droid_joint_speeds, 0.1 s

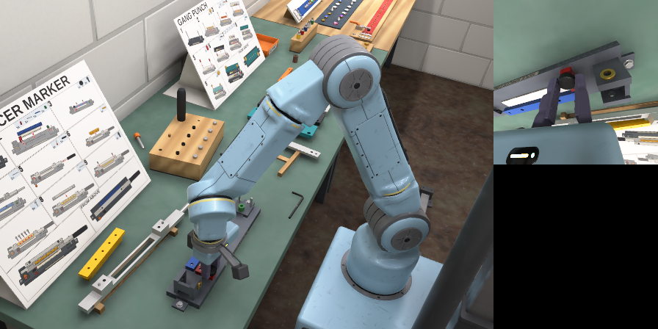R joints -33 24 8 122 -16 40 44, 377 261 903, 0 0 -100, 16 99 0, 22. Torso joints 473. Base. Camera 85 862 1717, 28 -73 -62, -90 -42 9

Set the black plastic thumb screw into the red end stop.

[-0.36, 0.01, -0.54, -0.03, 0.46, 0.01, 1.63, 1.00, 0.000, 0.000, 0.000, 0.00]
